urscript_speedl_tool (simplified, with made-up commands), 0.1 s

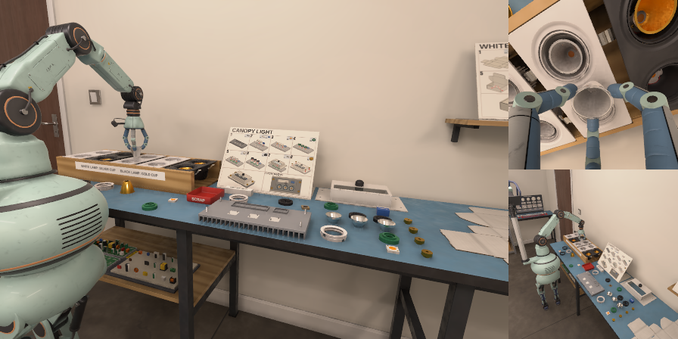R -575 197 1288, 0 100 0, -28 0 96, 47, tips 0 -32 146, 26 15 146, -28 16 146. Base. Camera 1150, 1 22 98, 100 -3 0

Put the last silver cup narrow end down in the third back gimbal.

speedl(in_tool([-0.006, 0.005, 0.002, 0.00, 0.00, 0.00]), a=5)
rq_move(198)
set_thumb([0.000, 0.000, 0.000])
set_index([0.000, 0.000, 0.000])
set_middle([0.000, 0.000, 0.000])
set_base([0.000, 0.000, 0.00])
